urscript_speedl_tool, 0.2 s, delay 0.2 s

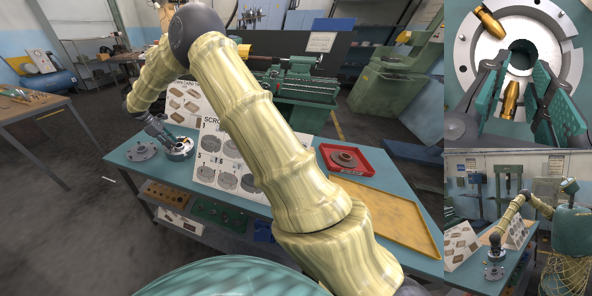R -267 482 618, 50 86 5, 9 0 -100, 28. Base. Head -20 40. Camera 555, 0 64 76, 100 0 0

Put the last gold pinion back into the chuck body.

speedl(in_tool([0.021, -0.127, -0.097, 0.40, 0.07, -0.72]), a=5)
rq_move(173)
set_base([0.000, 0.000, 0.00])
set_head([0.00, 0.00])
